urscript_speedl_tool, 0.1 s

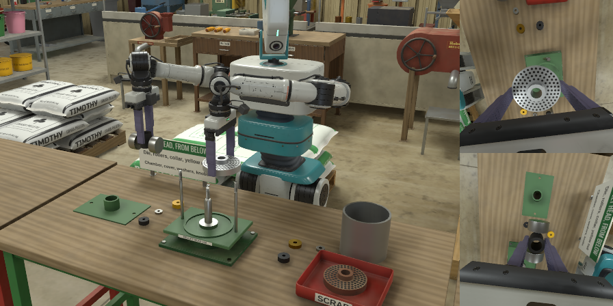R -288 580 1611, 0 100 0, 45 0 89, 40. L -31 617 1462, 0 100 2, -43 2 -90, 119. Base. Camera 879, 0 37 93, 100 1 0

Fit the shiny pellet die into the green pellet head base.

speedl(in_tool([0.000, 0.000, 0.000, 0.00, 0.00, 0.00]), a=5) # right
rq_move(196) # right
speedl(in_tool([-0.065, 0.096, 0.038, 0.00, 0.00, 0.05]), a=5) # left
rq_move(39) # left
set_base([0.000, 0.000, 0.00])
